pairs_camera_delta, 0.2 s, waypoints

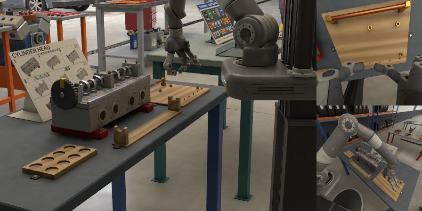R 86 -143 2214, 5 95 32, 64 -28 72, 23, tips 0 -25 158, 30 123 159, 0 22 160, -30 125 157. Base. Camera 614, -1 -96 -29

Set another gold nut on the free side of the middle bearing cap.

position x=+68 y=+18 z=+88 rotation rx=+0.7 ry=+14.9 rz=+4.5 grip=+1 thumb thumb_x=+0 thumb_y=+0 thumb_z=+0 index index_x=+0 index_y=+2 index_z=-2 middle middle_x=+0 middle_y=+0 middle_z=+0 ring ring_x=+0 ring_y=+0 ring_z=+0 | base forward=+0 left=+0 turn_left=+0.0
